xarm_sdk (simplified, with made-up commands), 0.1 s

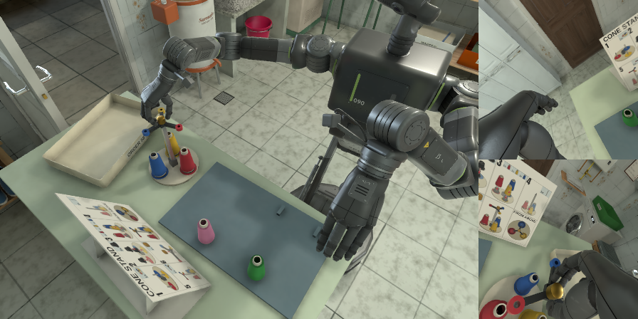R 480 -544 246, -1 0 -100, 89 -46 -1, 27, tips 14 26 124, 24 69 126, 6 68 125, -10 40 61, -22 40 54. L 602 70 381, 0 0 -100, -100 0 0, 96, tips 15 12 123, 21 -106 124, 4 -106 125, -13 -107 122, -28 -104 102. Camera 938 78 941, -51 -36 -78, -56 83 -1
right.set_servo_cartesian([480.4, -544.4, 246.1, -179.3, 0.5, 62.4])
right.set_gripper_position(242)
right.move_thumb(14.4, 26.1, 124.1)
right.move_index(23.8, 69.2, 125.9)
right.move_middle(5.5, 67.6, 125.2)
right.move_ring(-9.8, 40.1, 61.4)
right.move_little(-22.1, 40.2, 54.2)
left.set_servo_cartesian([601.7, 70.5, 380.7, 179.8, 0.2, -89.9])
left.set_gripper_position(850)
left.move_thumb(15.1, 12.0, 123.1)
left.move_index(21.1, -105.7, 124.2)
left.move_middle(4.0, -106.2, 125.3)
left.move_ring(-12.5, -106.9, 121.5)
left.move_little(-28.1, -104.4, 102.2)

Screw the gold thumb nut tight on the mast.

right.set_servo_cartesian([482.0, -544.7, 246.5, -179.8, 0.0, 91.4])
right.set_gripper_position(250)
right.move_thumb(14.3, 25.8, 124.1)
right.move_index(23.8, 68.2, 124.9)
right.move_middle(6.5, 68.1, 125.0)
right.move_ring(-9.8, 40.0, 62.5)
right.move_little(-21.1, 39.4, 58.5)
left.set_servo_cartesian([602.5, 71.1, 380.1, 179.8, 0.1, -89.9])
